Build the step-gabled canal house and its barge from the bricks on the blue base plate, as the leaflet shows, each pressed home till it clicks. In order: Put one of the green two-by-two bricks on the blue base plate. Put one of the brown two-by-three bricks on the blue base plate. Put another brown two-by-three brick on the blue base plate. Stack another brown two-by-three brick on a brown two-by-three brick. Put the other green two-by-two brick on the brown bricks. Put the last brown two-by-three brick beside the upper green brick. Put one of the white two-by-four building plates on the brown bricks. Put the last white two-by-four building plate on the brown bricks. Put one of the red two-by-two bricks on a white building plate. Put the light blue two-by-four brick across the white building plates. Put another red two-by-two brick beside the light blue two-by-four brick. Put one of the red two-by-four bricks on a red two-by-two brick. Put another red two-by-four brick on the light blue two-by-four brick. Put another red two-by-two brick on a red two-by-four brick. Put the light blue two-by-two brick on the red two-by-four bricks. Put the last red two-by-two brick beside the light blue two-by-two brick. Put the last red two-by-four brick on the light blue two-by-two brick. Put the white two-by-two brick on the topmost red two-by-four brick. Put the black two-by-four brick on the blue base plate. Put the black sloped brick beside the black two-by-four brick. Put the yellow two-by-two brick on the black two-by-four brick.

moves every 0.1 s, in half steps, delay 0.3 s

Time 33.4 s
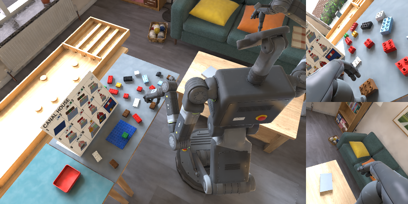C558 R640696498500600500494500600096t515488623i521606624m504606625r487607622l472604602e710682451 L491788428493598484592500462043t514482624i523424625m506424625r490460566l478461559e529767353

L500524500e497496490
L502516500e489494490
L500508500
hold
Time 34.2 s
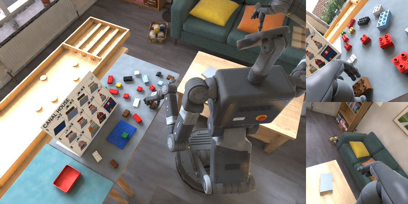C558 R640696498500600500494500600096t515488623i521606624m504606625r487607622l472604602e710682451 L491795428494598483593500463043t514482624i523424625m506424625r490460566l478461559e527766350

Lt500489500i500511500m500511500
Lt500496500i500501500m500501500
Lt501484495i499506498m500506497r500500498l501500499
L500498498t504468488i498513496m499513494r500500497l501500497
L493482491t505461482i498520493m499519491
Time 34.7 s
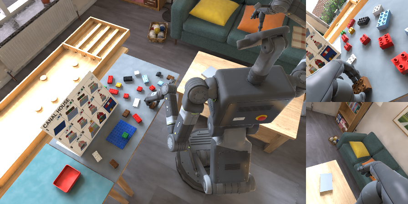C558 R640696498500600500494500600096t515488623i521606624m504606625r487607622l472604602e710682451 L491796428493598484593500463028t515476625i524432626m506432626r490460566l478461559e527766350

L481464477500502500500t504464484r500500497
L459458452500504500500t504462483i498523492m500521491r500500497l500500498
L442464427500508500500l501500498
L428474411500510500500r500500497l501499498e488434405
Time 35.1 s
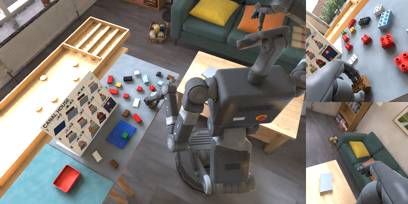C558 R640696498500600500494500600096t515488623i521606624m504606625r487607622l472604602e710682451 L490793427494598484593500462025t516472623i524431625m506431624r490460563l479461557e527765350

L421480404500510500500t504463483i496520493m498520492l500499498e494422400
L419486401500510500500t505464484i496518494m498519493r500499497l500500498e505418408
L421488402500510502500t505466485m498518493l500500498e525432425
L425492406500510502500t505467486i498517494m499517493r500499498l500499498e532450444
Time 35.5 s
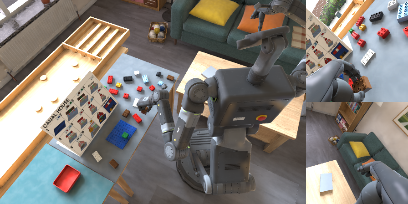C558 R640696498500600500494500600096t515488623i521606624m504606625r487607622l472604602e710682451 L478787411493598484590500457025t515473624i525433625m508432624r490460560l479460554e523756336

L430496413500508502500t504468487i498517495e523454455
L443496431500506502500t504469488m499516494r499499499e509456465
L459498450500504500500i498516495r499499499l500499499
L477506474t503470488
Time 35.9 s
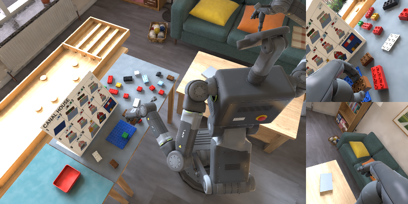C558 R640696497500600500494500600096t515488623i521606624m504606625r487607622l472604602e710682451 L461785391492598485587500450025t516473624i524432625m507432625r490459557l479459552e527742320

L493512491m498515494r500499499
L502508502
L502504502500500502500t503471489i498516495m499515494
L502500502
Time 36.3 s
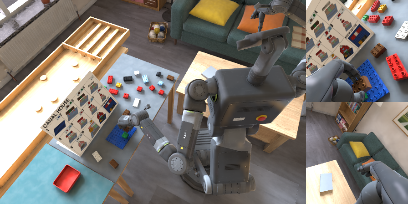C558 R640696497500600500494500600096t515488623i521606624m504606625r487607622l472604602e710682451 L454786382491598485586500448025t516473624i524432625m507432625r490458556l478458551e527735315

hold
hold
hold
hold
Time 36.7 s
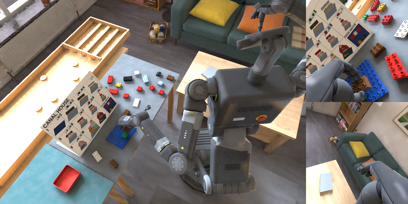C558 R640696497500600500494500600096t515488623i521606624m504606625r487607622l472604602e710682451 L454787382490598485586500448026t516473624i524432625m507432625r490458556l478458551e528736315

L502498502
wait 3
L503500505
L507502507500498500500
L507510505
L504518503
L500520500
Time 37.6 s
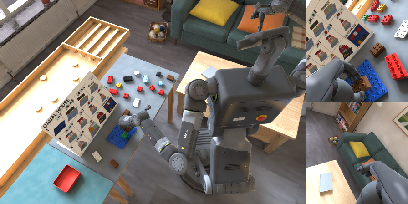C558 R640696497500600500494500600096t515488623i521606624m504606625r487607622l472604602e710682451 L454787382490598485586500448026t516473624i524432625m507432625r490458556l478458551e528736315

L498518500
L500514500
L500512502
L500508502
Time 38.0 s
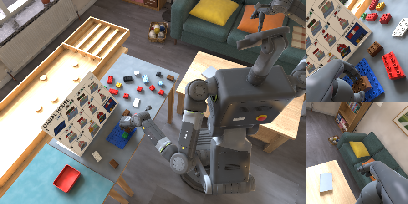C558 R640696497500600500494500600096t515488623i521606624m504606625r487607622l472604602e710682451 L455790382491598485586500449026t516473624i524432625m507432625r490458556l478458551e530738316

L500506502
L502504502
hold
hold
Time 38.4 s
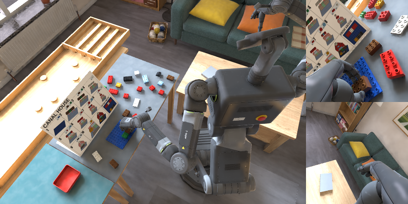C558 R640696497500600500494500600096t515488623i521606624m504606625r487607622l472604602e710682451 L455793382491598485586500449026t516473624i524432625m507432625r490458556l478458551e530739317

L500508502
L500516502
L500522502
L500528502t504468487i498517495m499516494r500499500
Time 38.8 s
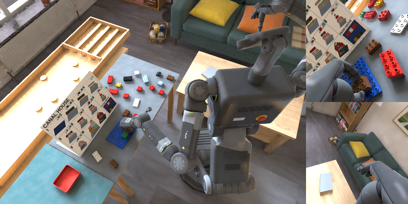C558 R640696497500600500494500600096t515488623i521606624m504606625r487607622l472604602e710682451 L455793382490598485586501449026t516473624i524432625m507432625r490458556l478458551e530739317

L500524500t505466486
Lt505463484i498518494m499517493
L500514500t505461482i497519493m499518492
L500506500t505460482
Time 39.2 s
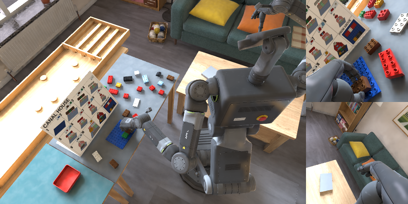C558 R641696497499600500494500600096t515488623i521606624m504606625r487607622l472604602e710682451 L455795383489598485586502449025t515474624i524433625m506433624r490457556l478458551e531740318

L500504500m500519492
hold
Lt505461483i498519494m500518493
Lt505463484i498518494m499517493
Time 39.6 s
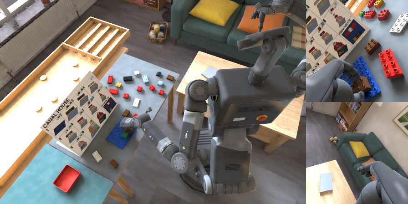C558 R640696498500600500494500600096t515488623i521606624m504606625r487607622l472604602e710682451 L455794383490598485586501449025t514473624i523433625m505433624r490457556l478458551e530740318

Lt503471489i499513496m499513495
L500502500t501490498i500505499m500505499
L500500500t500501500i500499500m501500500
Lt500501500m500499500
L502498502t500502500i499498500m500498500
L503478505500502498500t500502500i500498500m500498500
L508460513500504498500t500506500i500494500m500495500r500501501l500501501
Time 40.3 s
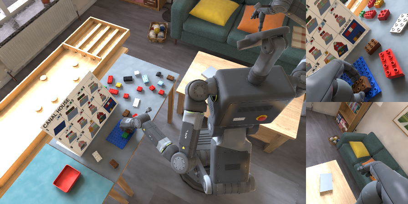C558 R640696497500600500494500600096t515488623i521606624m504606625r487607622l472604602e710682451 L455794382490598485586501449027t515474624i524432625m507432625r490457556l478458551e530740317

L526462542500516500500t500507500i500493500m500493500r500500503
L548478574502526498500t500505500i500495500m499495500r500501505l501502505
L563490596502536498500r500503505l500501504e492532525
L570496605503540496500i501500500r500502506l501501506e487538531
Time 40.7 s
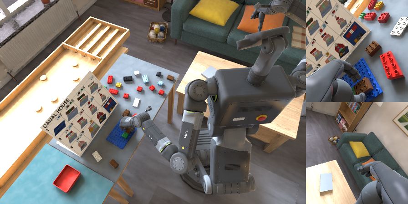C558 R640696497500600500494500600096t515488623i521606624m504606625r487607622l472604602e710682451 L455790383491599485585500448033t515477624i523429625m507429625r490457556l478458551e529738316

L573498610505546497500r500500503
L571498607505548495500r500499503l501501504
L569498607503550494500r500500502l500500502
L569498607503550494500l500500501
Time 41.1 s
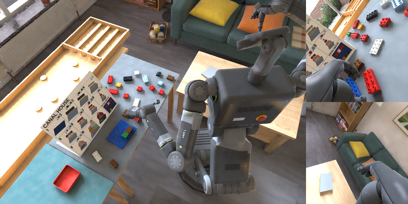C558 R640696497500600500494500600096t515488623i521606624m504606625r487607622l472604602e710682451 L467788401489599489571500430043t515482624i523424625m506424625r490460562l478460556e527743320

L571498611503552494500
L571500609503552492500
L571500607503554492500
L569500607501554492500
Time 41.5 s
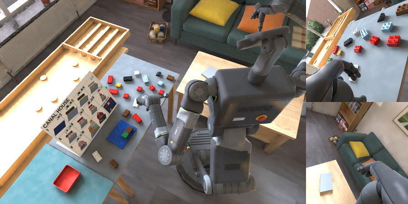C558 R640696497500600500494500600096t515488623i521606624m504606625r487607622l472604602e710682451 L482788423490599495542500409043t515483624i524424625m506424625r490459565l479461559e515745328

L569498607501552494500
L569498609501550494500
L571498609501548492500
L569498611499546492500e469512631
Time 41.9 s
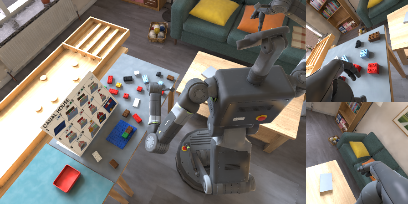C558 R640696498500600500494500600096t515488623i521606624m504606625r487607622l472604602e710682451 L497788445493600499505500400043t515483624i524424625m506424625r490459566l479461559e498747344

L566496605499540494500e492518626
L563496596501534496500e507520616
L552498576501526496500e515516591
L538498556501520496500e517514567
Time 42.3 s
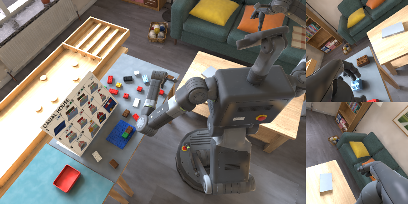C558 R640696498500600500494500600096t515488623i521606624m504606625r487607622l472604602e710682451 L511788467497600500471499404043t515483624i524424625m506424625r490459566l479461559e487748370

L522496531
hold
hold
hold
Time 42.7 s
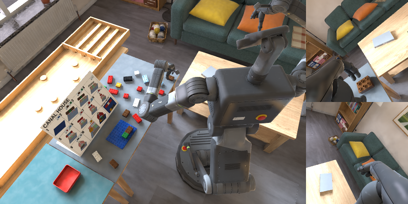C558 R640696498500600500494500600096t515488623i521606624m504606625r487607622l472604602e710682451 L521788483499600500454499411043t515483624i524424625m506424625r490459566l479461559e489751390

hold
hold
hold
L500500498
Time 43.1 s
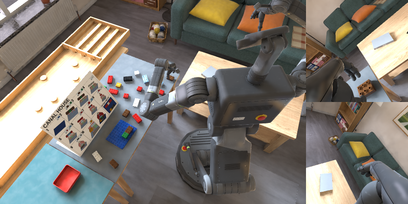C558 R640696498500600500494500600096t515488623i521606624m504606625r487607622l472604602e710682451 L523788485500600500451500413043t515483624i524424625m506424625r490459566l479461559e489752392

hold
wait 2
L502508502
L504520503
L504526503
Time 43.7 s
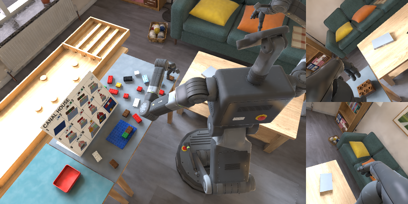C558 R640696498500600500494500600096t515488623i521606624m504606625r487607622l472604602e710682451 L523788485500600500451500413043t515483624i524424625m506424625r490459566l479461559e489752391

L502526500
L502522500
L500516498
L500506498
